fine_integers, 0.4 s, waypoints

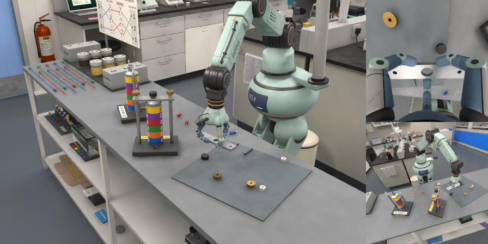R 508 319 83, 1 1 -100, -20 -98 -1, 45, tips 0 -29 133, 24 12 131, -30 18 133. Base. Camera 1161 1389 783, -40 -81 -44, -89 45 -2
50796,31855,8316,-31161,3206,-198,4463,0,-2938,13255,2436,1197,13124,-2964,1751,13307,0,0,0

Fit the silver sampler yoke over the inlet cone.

50371,23488,13933,-31092,4615,-105,3002,0,-2516,13062,1636,1397,12924,-1746,1017,12854,2,27,1
